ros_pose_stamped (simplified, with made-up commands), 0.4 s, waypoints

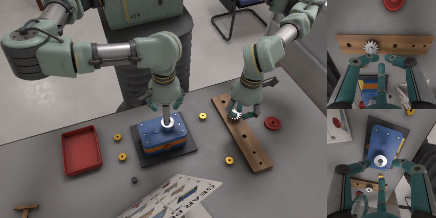R 448 -48 163, 0 0 -100, -97 24 0, 56, tips 0 -36 146, 31 18 146, -31 18 146. L 491 191 97, 1 -1 -100, 86 51 0, 16, tips 0 17 146, 14 -8 145, -13 -8 145. Base. Camera 864 -161 763, -58 15 -80, 31 95 -5
right_pose: {position: {x: 0.4479, y: -0.0477, z: 0.1627}, orientation: {x: 0.616, y: -0.788, z: 0.001, w: 0.002}}
right_gripper: {position: 0.0555}
right_thumb: {thumb_x: 0.0000, thumb_y: -0.0356, thumb_z: 0.1462}
right_index: {index_x: 0.0313, index_y: 0.0181, index_z: 0.1465}
right_middle: {middle_x: -0.0305, middle_y: 0.0181, middle_z: 0.1462}
left_pose: {position: {x: 0.4905, y: 0.1911, z: 0.0970}, orientation: {x: 0.493, y: 0.870, z: -0.003, w: 0.008}}
left_gripper: {position: 0.0163}
left_thumb: {thumb_x: 0.0000, thumb_y: 0.0172, thumb_z: 0.1456}
left_index: {index_x: 0.0135, index_y: -0.0079, index_z: 0.1452}
left_middle: {middle_x: -0.0134, middle_y: -0.0079, middle_z: 0.1454}
base: {forward: 0.0000, left: 0.0000, turn_left: 0.000}

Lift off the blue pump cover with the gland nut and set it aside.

right_pose: {position: {x: 0.4500, y: -0.0426, z: 0.1615}, orientation: {x: 0.611, y: -0.791, z: 0.000, w: 0.001}}
right_thumb: {thumb_x: 0.0000, thumb_y: -0.0351, thumb_z: 0.1463}
right_index: {index_x: 0.0313, index_y: 0.0182, index_z: 0.1464}
right_middle: {middle_x: -0.0307, middle_y: 0.0181, middle_z: 0.1461}
left_pose: {position: {x: 0.4700, y: 0.2044, z: 0.0996}, orientation: {x: 0.499, y: 0.866, z: -0.003, w: 0.003}}
left_gripper: {position: 0.0216}
left_thumb: {thumb_x: 0.0000, thumb_y: 0.0190, thumb_z: 0.1463}
left_index: {index_x: 0.0164, index_y: -0.0094, index_z: 0.1464}
left_middle: {middle_x: -0.0164, middle_y: -0.0098, middle_z: 0.1466}
